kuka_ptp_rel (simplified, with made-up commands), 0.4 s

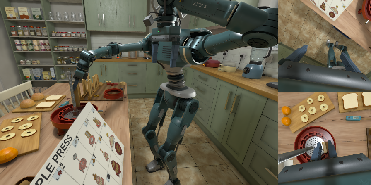R joints 83 22 -90 69 -119 71 -117, 654 -142 217, 45 -8 -89, -20 -98 -1, 22. L joints 125 73 -96 122 114 -108 52, 329 307 420, 0 0 -100, 0 -100 0, 110. Torso joints 463. Base. Camera 644 739 490, -42 -84 -35, -90 44 2

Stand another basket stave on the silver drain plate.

R: PTP_REL {A1 4.21, A2 3.64, A3 1.13, A4 4.31, A5 1.01, A6 8.45, A7 9.05}
L: PTP_REL {A1 -0.03, A2 -0.16, A3 -0.02, A4 -0.10, A5 0.00, A6 0.02, A7 0.04}
